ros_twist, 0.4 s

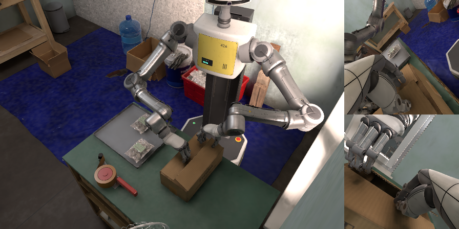R 644 75 890, 10 41 -91, 20 88 42, 0, tips 19 51 132, 27 57 136, 6 52 134, -11 56 132. L 521 140 907, 13 -7 -99, 23 97 -3, 39, tips 14 -21 135, 24 -77 135, 7 -77 135, -11 -77 131. Base. Camera 1318 389 2003, -59 -33 -73, -47 88 -3

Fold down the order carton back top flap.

right_twist: {linear: {x: 0.000, y: 0.000, z: 0.000}, angular: {x: 0.00, y: 0.00, z: 0.00}}
right_gripper: {position: 0.000}
right_thumb: {thumb_x: 0.000, thumb_y: 0.000, thumb_z: 0.000}
right_index: {index_x: 0.000, index_y: 0.000, index_z: 0.000}
right_middle: {middle_x: 0.000, middle_y: 0.000, middle_z: 0.000}
right_ring: {ring_x: 0.000, ring_y: 0.000, ring_z: 0.000}
left_twist: {linear: {x: -0.013, y: -0.005, z: -0.029}, angular: {x: -0.03, y: -0.07, z: 0.00}}
left_gripper: {position: 0.026}
left_thumb: {thumb_x: 0.001, thumb_y: -0.004, thumb_z: 0.000}
left_index: {index_x: 0.000, index_y: 0.000, index_z: 0.000}
left_middle: {middle_x: 0.000, middle_y: 0.000, middle_z: 0.000}
left_ring: {ring_x: 0.000, ring_y: 0.000, ring_z: 0.000}
cmd_vel: {linear: {x: 0.000, y: 0.000}, angular: {z: 0.000}}
